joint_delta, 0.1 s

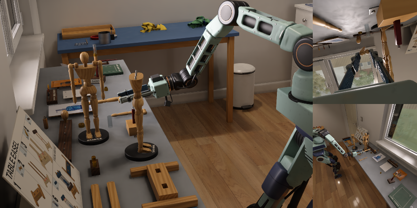R joints 68 72 10 78 104 60 23, 576 -489 115, 98 -1 -18, -1 100 -6, 37. Torso joints 376. Base. Camera 758 1118 723, -18 -91 -37, -98 21 -5

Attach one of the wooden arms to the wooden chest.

R485408478554465447577490 B500500500
